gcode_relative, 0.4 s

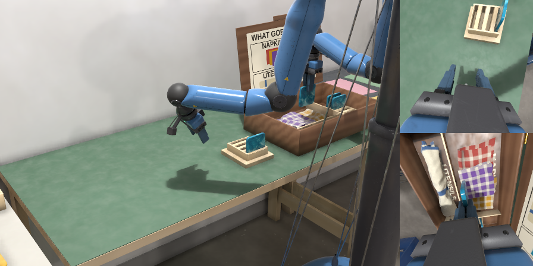R 423 -202 991, 0 1 -100, 100 1 0, 8. L 401 365 945, 20 -50 -84, -98 -6 -20, 50. Base. Camera -872 1269 1678, 74 -53 -42, -58 -81 -1

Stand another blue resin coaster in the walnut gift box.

T1 G91 G1 X-12.1 Y-78.3 Z-9.9 A0.0 B0.0 C0.0 S5.4
